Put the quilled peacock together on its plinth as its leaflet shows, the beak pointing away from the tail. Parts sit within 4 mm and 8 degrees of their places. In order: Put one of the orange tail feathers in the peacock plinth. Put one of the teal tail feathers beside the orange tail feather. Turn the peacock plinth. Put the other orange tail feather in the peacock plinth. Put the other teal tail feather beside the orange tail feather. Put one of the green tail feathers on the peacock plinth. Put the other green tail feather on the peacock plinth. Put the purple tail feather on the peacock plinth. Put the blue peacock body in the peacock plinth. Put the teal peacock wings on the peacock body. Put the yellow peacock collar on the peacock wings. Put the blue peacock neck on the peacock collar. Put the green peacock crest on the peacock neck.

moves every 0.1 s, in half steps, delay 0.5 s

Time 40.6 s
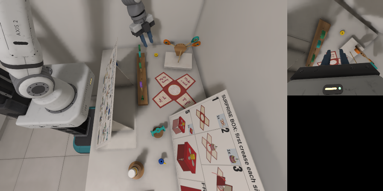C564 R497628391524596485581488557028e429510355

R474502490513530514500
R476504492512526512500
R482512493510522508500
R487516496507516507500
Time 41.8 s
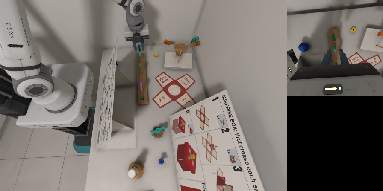C564 R485631386499600502600501506028e429508348

R500522498
R500510500
R500502500
hold
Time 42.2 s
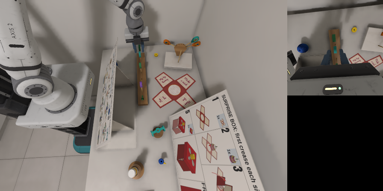C564 R485634386499600502600501505028e431509349

hold
hold
hold
hold
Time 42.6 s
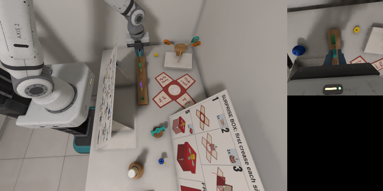C564 R485641386499600502600501505013e434512351

R500476500
R500454500498498500500
R506444499495490497500
R514454501491482494500
R523470504488474490500
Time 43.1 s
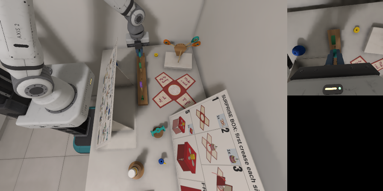C564 R485641386499600502600501505009e434512351

R527484503486468488500
R527490505485466486500
R529490505485466486500
R530490507485466486500
